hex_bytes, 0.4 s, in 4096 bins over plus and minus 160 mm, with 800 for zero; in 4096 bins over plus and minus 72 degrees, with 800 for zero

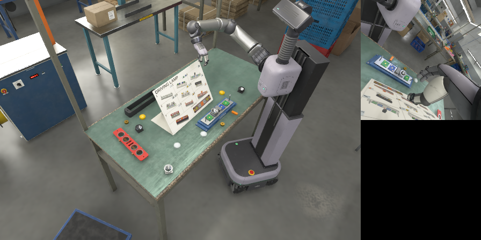R 139 791 1199, -1 100 -1, 53 0 -85, 41, tips 13 13 105, 20 66 105, 6 66 105, -8 34 55. Base. Camera 1915, 1 74 68, 100 -1 0

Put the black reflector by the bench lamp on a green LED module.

8758AB86E7FE80987B4538007A280080085A800800859800800800800800800800
